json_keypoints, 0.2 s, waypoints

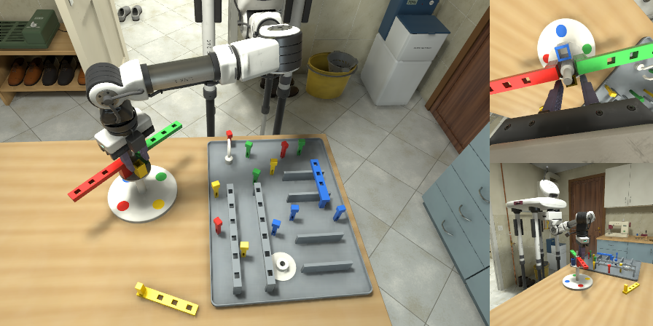R 693 -339 170, -4 4 -100, -70 71 5, 33. Base. Camera 1188 -163 761, -62 10 -78, 10 99 5
{"arm": {"points": [697.0, -343.4, 290.1, 711.1, -357.7, 168.9, 673.9, -320.1, 171.6]}, "base": [0.0, 0.0, 0.000]}

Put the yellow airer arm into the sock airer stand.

{"arm": {"points": [697.2, -342.7, 311.9, 712.0, -358.0, 190.9, 674.8, -320.4, 193.2]}, "base": [0.5, 0.0, -0.001]}
